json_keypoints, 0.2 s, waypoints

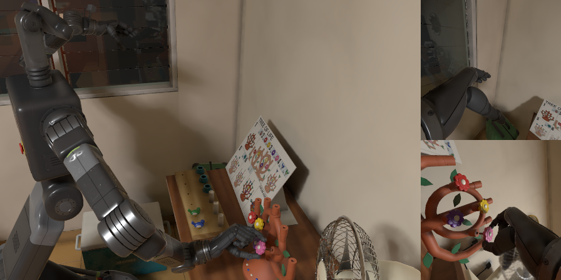R 402 -565 192, 69 -68 -25, 53 24 82, 22, tips 15 20 124, 15 69 125, 7 45 63, -10 43 56, -22 42 51. L 383 332 577, 65 -39 -66, -70 -64 -32, 96, tips 15 12 123, 21 -106 124, 4 -106 125, -13 -107 122, -28 -104 102. Base. Camera -118 -1155 971, 45 75 -49, 86 -51 1
{"right": {"points": [319.3, -482.7, 221.8, 390.9, -569.6, 175.2, 412.8, -559.7, 209.2], "thumb": [15.2, 20.3, 124.5], "index": [14.7, 69.3, 125.4], "middle": [6.6, 44.6, 62.6], "ring": [-9.9, 42.9, 55.7], "little": [-21.8, 41.6, 50.7]}, "left": {"points": [305.1, 378.9, 655.5, 342.1, 295.4, 558.4, 423.5, 369.5, 595.0], "thumb": [15.0, 12.0, 123.1], "index": [21.1, -105.6, 124.2], "middle": [3.9, -106.2, 125.3], "ring": [-12.6, -106.9, 121.5], "little": [-28.1, -104.4, 102.2]}, "base": [0.0, 0.0, 0.000]}

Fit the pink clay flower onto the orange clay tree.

{"right": {"points": [320.5, -483.7, 221.5, 396.4, -568.5, 181.2, 410.3, -562.1, 202.8], "thumb": [15.1, 29.5, 122.7], "index": [15.7, 61.5, 123.3], "middle": [6.6, 44.7, 62.5], "ring": [-10.0, 43.2, 55.6], "little": [-21.4, 41.6, 50.7]}, "left": {"points": [305.0, 378.9, 655.6, 341.9, 295.3, 558.5, 423.3, 369.5, 594.9]}, "base": [0.0, 0.1, 0.000]}
